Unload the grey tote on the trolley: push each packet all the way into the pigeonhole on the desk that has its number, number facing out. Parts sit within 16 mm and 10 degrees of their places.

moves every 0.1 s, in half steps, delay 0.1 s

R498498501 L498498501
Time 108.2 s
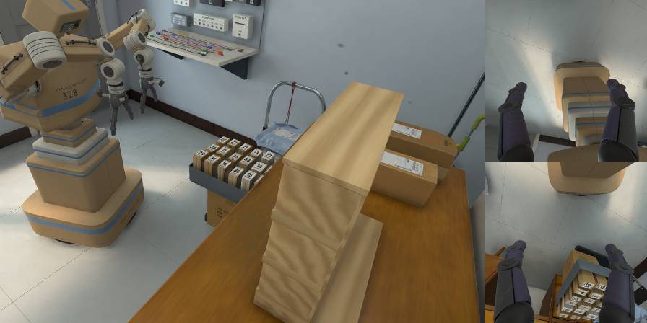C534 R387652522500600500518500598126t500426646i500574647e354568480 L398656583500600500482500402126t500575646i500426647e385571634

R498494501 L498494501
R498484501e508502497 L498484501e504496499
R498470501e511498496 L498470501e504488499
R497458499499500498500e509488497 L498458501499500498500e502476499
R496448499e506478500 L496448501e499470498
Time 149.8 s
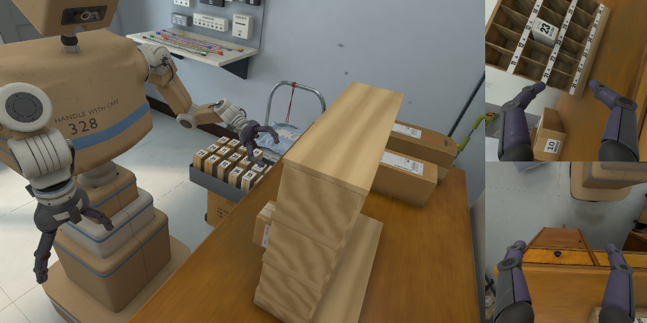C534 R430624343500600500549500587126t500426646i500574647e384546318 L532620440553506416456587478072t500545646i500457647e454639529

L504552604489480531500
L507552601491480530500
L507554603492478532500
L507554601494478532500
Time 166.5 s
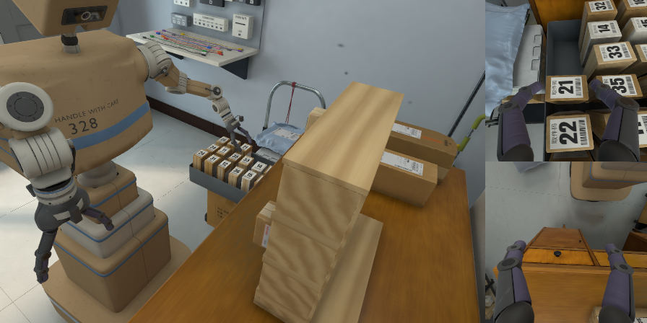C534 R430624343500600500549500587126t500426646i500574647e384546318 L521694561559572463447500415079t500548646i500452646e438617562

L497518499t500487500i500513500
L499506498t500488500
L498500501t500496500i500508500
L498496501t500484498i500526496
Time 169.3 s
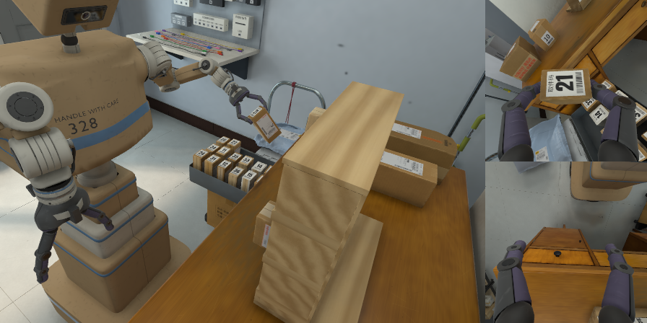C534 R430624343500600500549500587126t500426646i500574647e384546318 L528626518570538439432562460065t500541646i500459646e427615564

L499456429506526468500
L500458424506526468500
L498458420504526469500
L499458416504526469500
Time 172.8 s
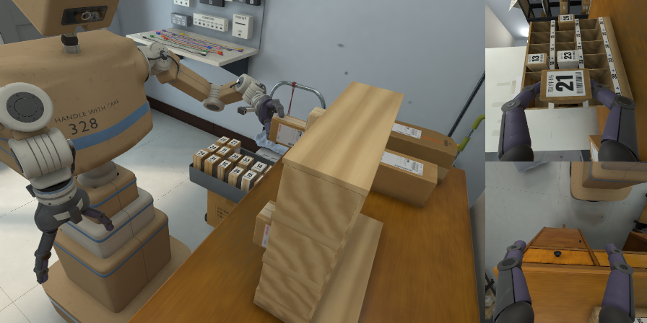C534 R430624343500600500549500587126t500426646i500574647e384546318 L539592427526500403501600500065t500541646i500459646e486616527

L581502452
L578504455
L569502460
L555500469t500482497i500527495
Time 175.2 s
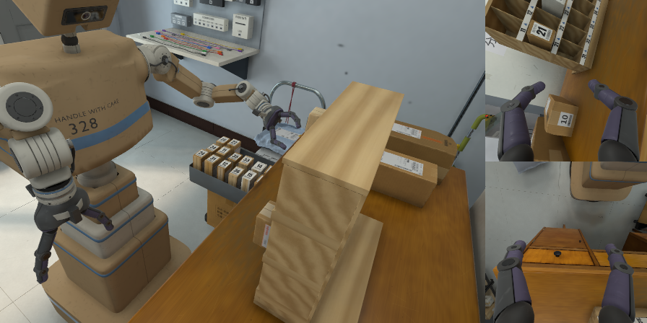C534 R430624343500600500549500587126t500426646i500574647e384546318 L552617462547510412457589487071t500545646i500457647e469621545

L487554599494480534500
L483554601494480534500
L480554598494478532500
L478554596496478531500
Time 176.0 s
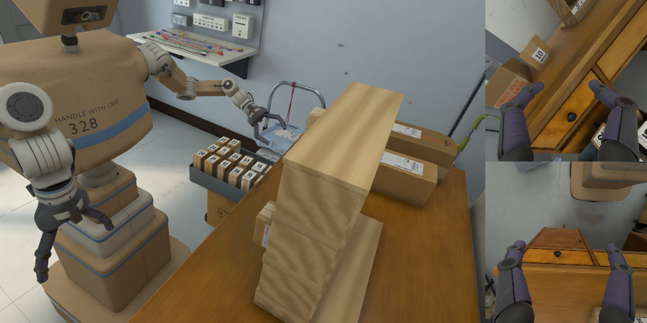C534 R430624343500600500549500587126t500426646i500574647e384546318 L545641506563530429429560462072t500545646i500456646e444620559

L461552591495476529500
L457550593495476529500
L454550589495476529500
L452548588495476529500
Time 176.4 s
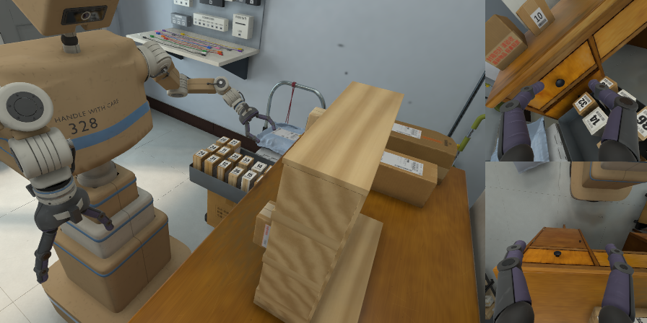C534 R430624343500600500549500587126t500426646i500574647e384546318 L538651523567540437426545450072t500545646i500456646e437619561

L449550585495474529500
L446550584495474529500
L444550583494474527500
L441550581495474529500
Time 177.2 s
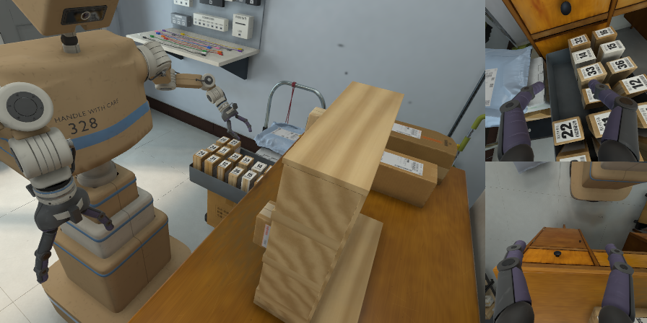C534 R430624343500600500549500587126t500426646i500574647e384546318 L516674558565563457438511422072t500545646i500456646e424614564

L456528551498482520500
L471518533500488513500
L485508518501494508500
L494500506
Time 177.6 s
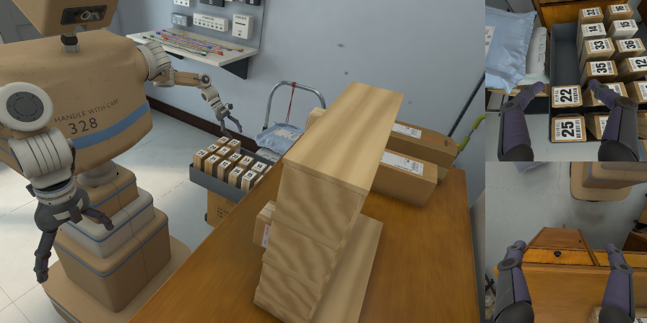C534 R430624343500600500549500587126t500426646i500574647e384546318 L507681569561571464448501415072t500545646i500456646e422612565

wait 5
L499496498
hold
hold
hold
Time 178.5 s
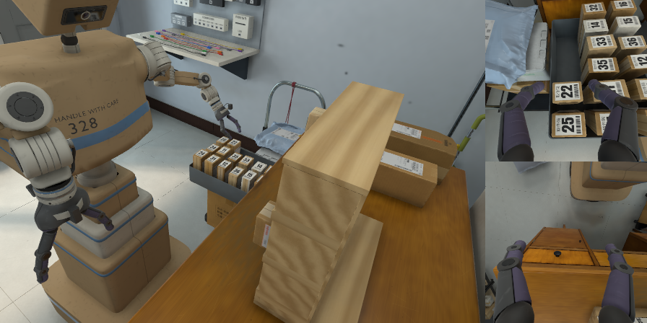C534 R430624343500600500549500587126t500426646i500574647e384546318 L506681570560572465449501414072t500545646i500456646e423612566

L497518499500498500500
L497542499
L498560501
L499562503499498498500
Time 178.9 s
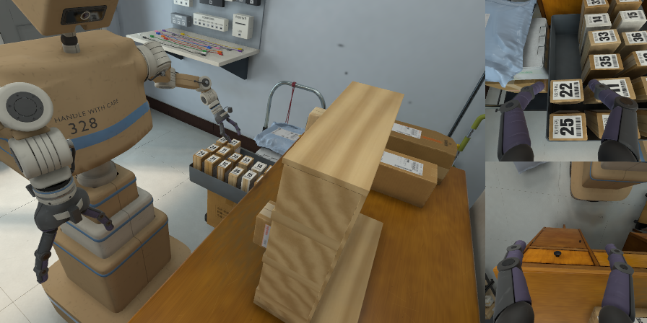C534 R430624343500600500549500587126t500426646i500574647e384546318 L506687570560572465449500414072t500545646i500456646e424613565

L498554501500498500500
L498538501t500494500i500506500
L498520501t500488500i500512500
L497506499t500488500i500512500
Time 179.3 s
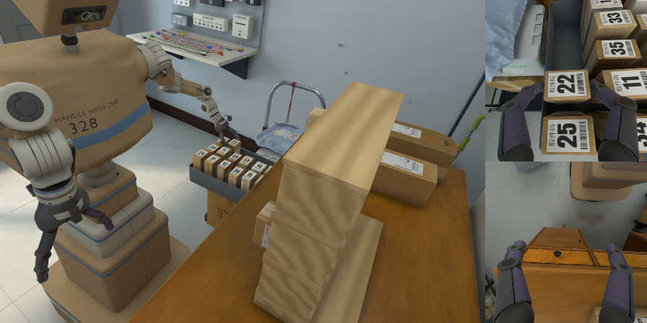C534 R430624343500600500549500587126t500426646i500574647e384546318 L506698570560572465450500413067t500542646i500458647e430617563

Lt500499500i500501500
L498496501t500489498i500519497
L500484500t500476494i500537489
L500466500t500467490i500548482
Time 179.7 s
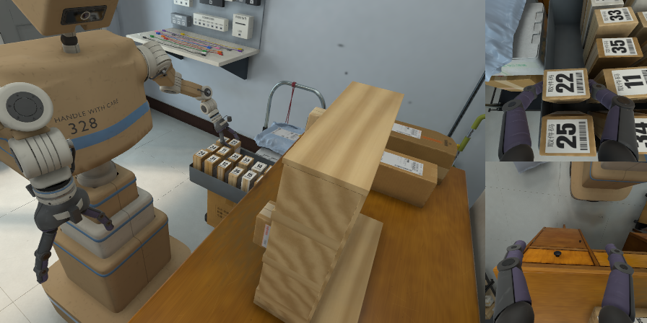C534 R430624343500600500549500587126t500426646i500574647e384546318 L506697570560572466450500413060t500539646i500462647e430617563

L497442499i500546482
L497420499t500466489i500547481
L497402499
L499386498
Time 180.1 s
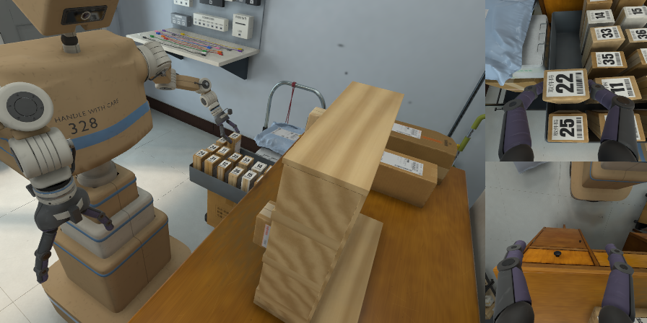C534 R430624343500600500549500587126t500426646i500574647e384546318 L506685570560572466450501413059t500537645i500462646e424614564

L497380499e471456520
L499380498e477452520
L507386489500502494500
L514398478502506489500
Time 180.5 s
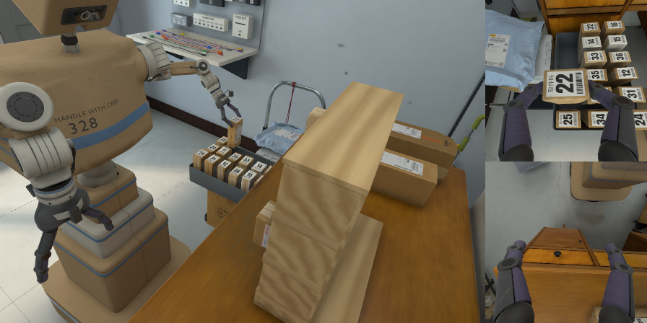C534 R430624343500600500549500587126t500426646i500574647e384546318 L506662570560572466451501413058t500537645i500462646e418606568

L522422459506514479500
L527444442509520471500
L527458432511522469500
L524462428512524468500
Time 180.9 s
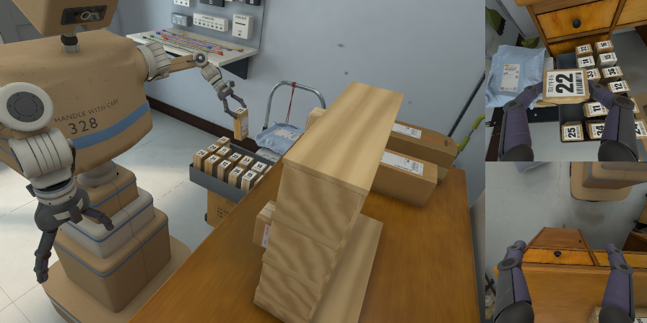C534 R430624343500600500549500587126t500426646i500574647e384546318 L511647561567565464443514419058t500537645i500462646e415605568

L520462423512526468500
L517464427511526469500
L517464425511526469500
L515464425511526469500
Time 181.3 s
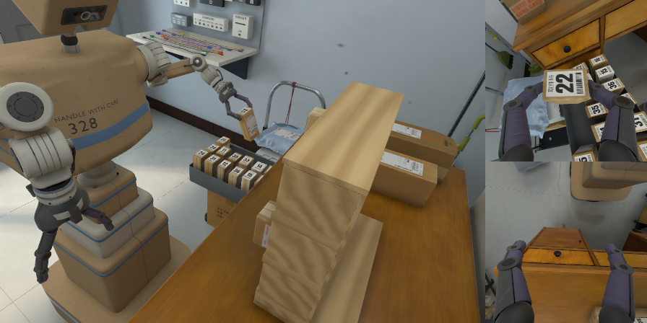C534 R430624343500600500549500587126t500426646i500574647e384546318 L516640545573553457435534432058t500537645i500462646e414611564

L516462423509526470500
L516460423508526468500
L516458423508526468500
L514460422509526470500
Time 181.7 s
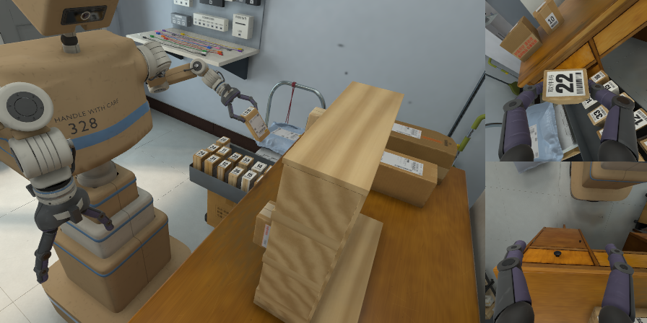C534 R430624343500600500549500587126t500426646i500574647e384546318 L520632529574540447434553447058t500537645i500462646e415616561

L515458419508526468500
L513458420506526468500
L512458418506526468500
L511460414506526468500
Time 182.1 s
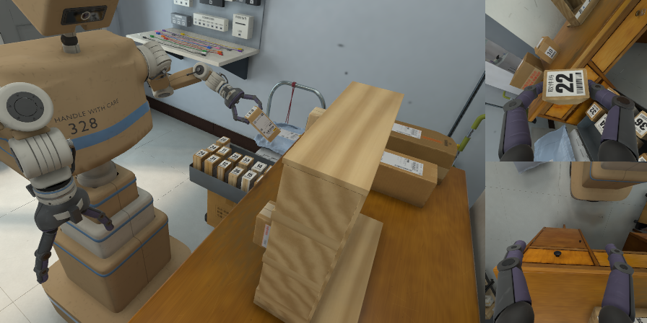C534 R430624343500600500549500587126t500426646i500574647e384546318 L524623510570526434440571464058t500537645i500462646e423622559

L510460410506526468500
L506458407506526468500
L503460404506524468500
L501460398506526466500
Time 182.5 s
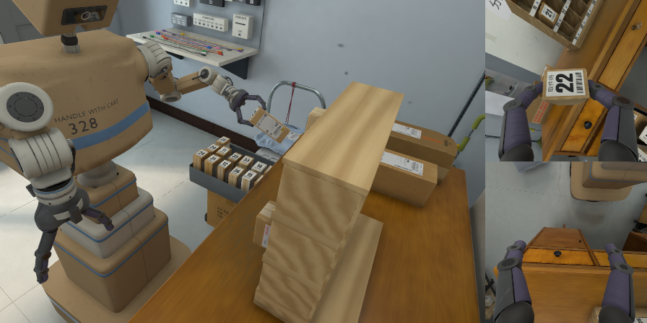C534 R430624343500600500549500587126t500426646i500574647e384546318 L526615490562514423452585478058t500537645i500462646e433625556

L498462393504526469500
L493462393504524469500
L489464392505524471500
L484464391505522471500
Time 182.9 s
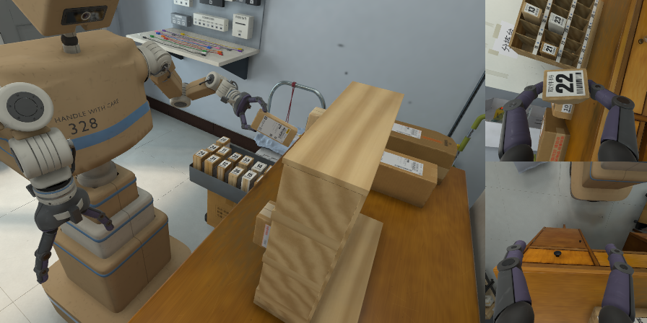C534 R430624343500600500549500587126t500426646i500574647e384546318 L525608468549505413469594488058t500537645i500462646e446628551

L484464391504520473500
L482464390504520475500
L482464390505518477500
L480464393505516477500
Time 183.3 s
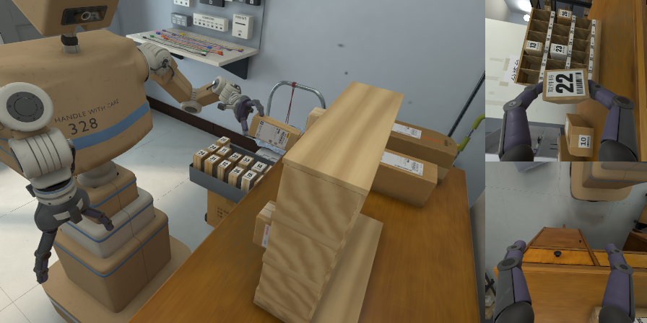C534 R430624343500600500549500587126t500426646i500574647e384546318 L521601445537500407485599494058t500537645i500462646e461629542

L480464397506516479500
L480464403507514483500
L483468424506510487500
L485474444505508490500
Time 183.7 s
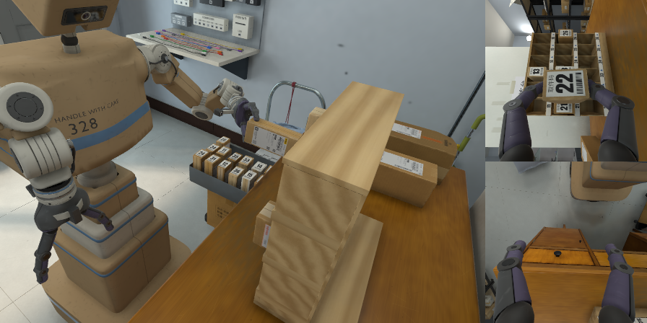C534 R430624343500600500549500587126t500426646i500574647e384546318 L518595426529500404497600499058t500537645i500462646e472628531

L492484471
L496492489
hold
hold
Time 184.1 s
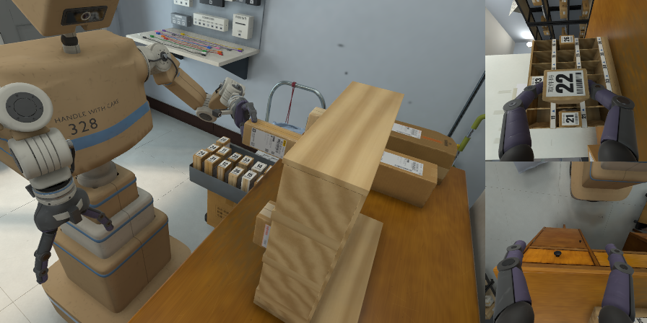C534 R430624343500600500549500587126t500426646i500574647e384546318 L517593421526500403500600501058t500537645i500462646e477627525

hold
L498498501499500498500
L509498497
L527496487
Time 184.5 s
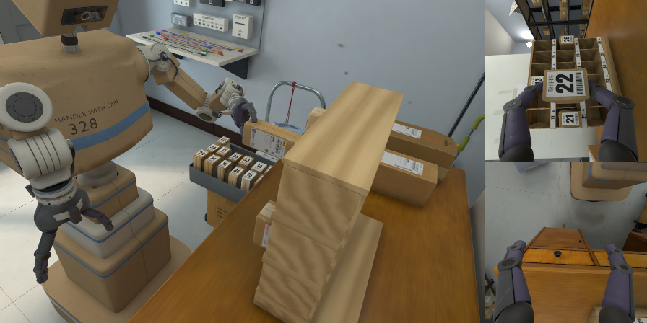C534 R430624343500600500549500587126t500426646i500574647e384546318 L517593421526500403501600500058t500537645i500462646e477627525

L543496477
L551496470499500498500
L558496466
L569494460
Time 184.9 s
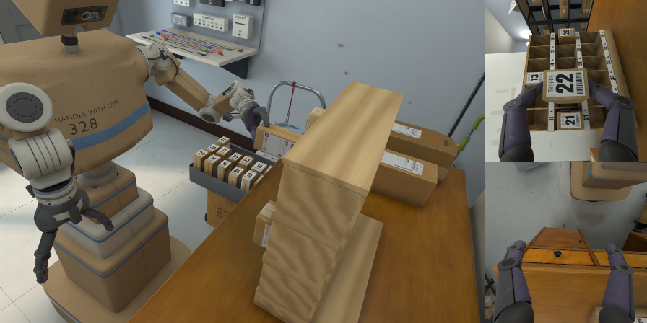C534 R430624343500600500549500587126t500426646i500574647e384546318 L527593415526500403501600500058t500537645i500462646e481625520

L576498457
L581506453
L578510455
L567508460
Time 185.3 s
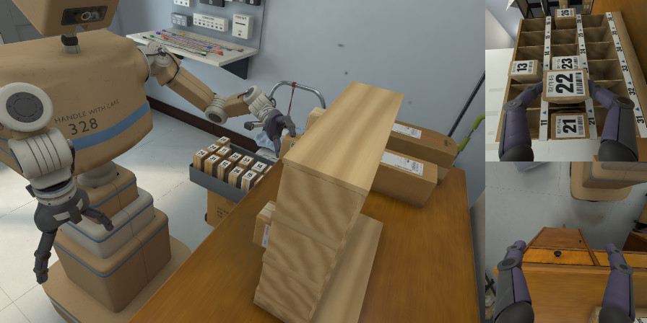C534 R430624343500600500549500587126t500426646i500574647e384546318 L545594404525500403501600500058t500537645i500462646e490618506

L554502471t500483497i500526494
L539500478t500499500i500501500
L523496488t500502500i500498500
L511496494t500503500i500496500
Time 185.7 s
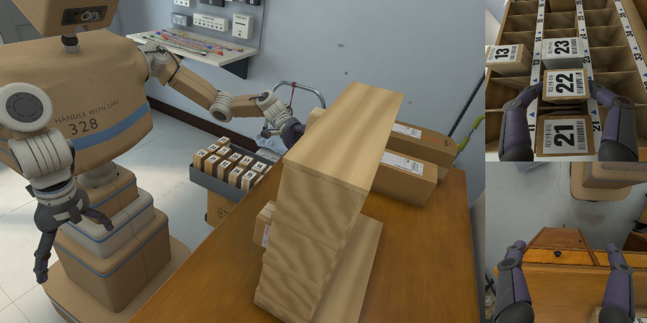C534 R430624343500600500549500587126t500426646i500574647e384546318 L553595399525500403501600500062t500539646i500461646e493613501

Lt500507500i500494500
Lt500507500i500494500
L491498505t500505500i500496500
L479498513t500501500i500499500
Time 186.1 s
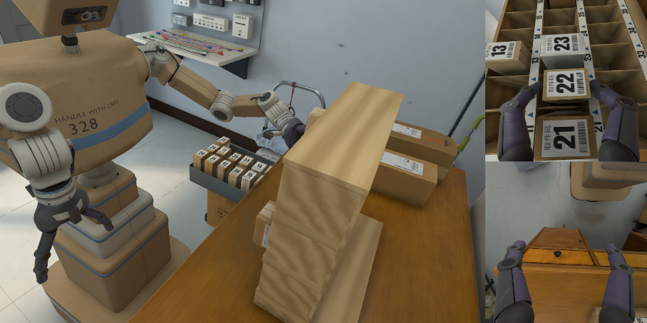C534 R430624343500600500549500587126t500426646i500574647e384546318 L554595399526500403501600500076t500547646i500454646e494612500

L462498525
L448502541499500503500
L449512562499496509500
L465526584495494516500
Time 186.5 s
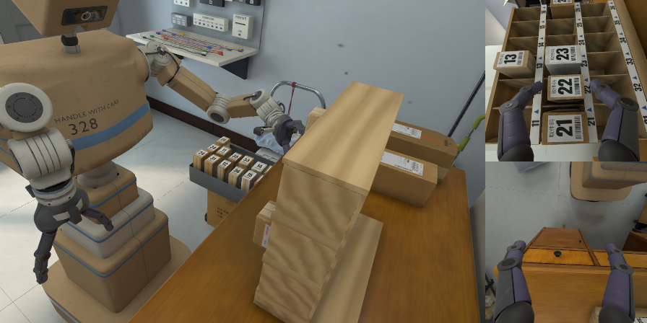C534 R430624343500600500549500587126t500426646i500574647e384546318 L545596407528500404499600500076t500547646i500454646e489619508

L482538597495492523500t500497500i500504500
L494546601494490525500t500493500i500510500
L499548604494486527500t500497500i500504500
L501548601495486529500t500501500i500498500
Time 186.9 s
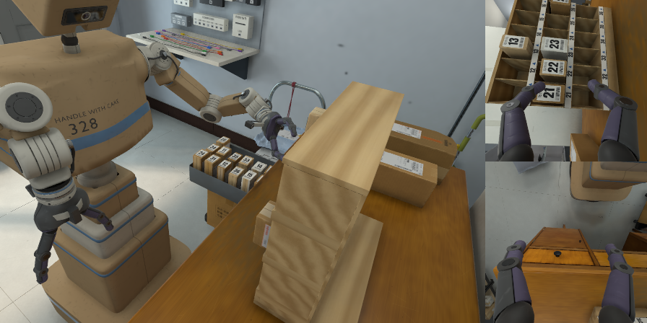C534 R430624343500600500549500587126t500426646i500574647e384546318 L544604425534502406484599496066t500542646i500460647e481625520

L503550602495486529500e449518555
L502550601495486529500
L501550603495484529500
L499548602495484529500
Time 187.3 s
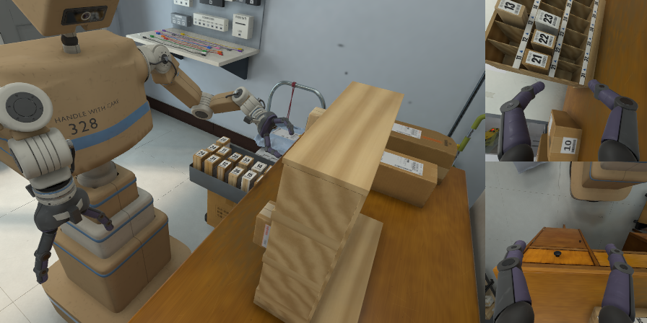C534 R430624343500600500549500587126t500426646i500574647e384546318 L545616449544508410462592490072t500544646i500456646e468629536

L496548601495484529500
L494548601495484529500
L492548600495484529500
L487548599495484529500
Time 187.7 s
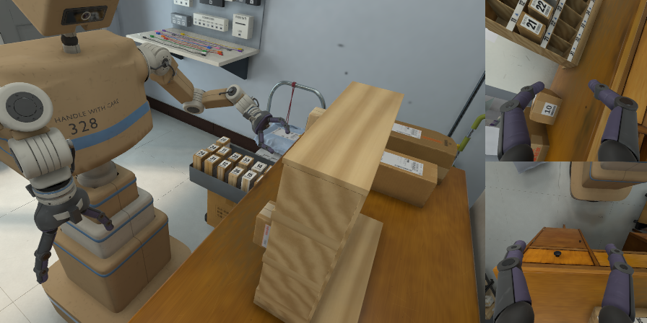C534 R430624343500600500549500587126t500426646i500574647e384546318 L544627470551515416446582482072t500545646i500456646e457628545

L485548598494482527500
L482550601494480527500
L478548598496482527500
L475548599497482528500
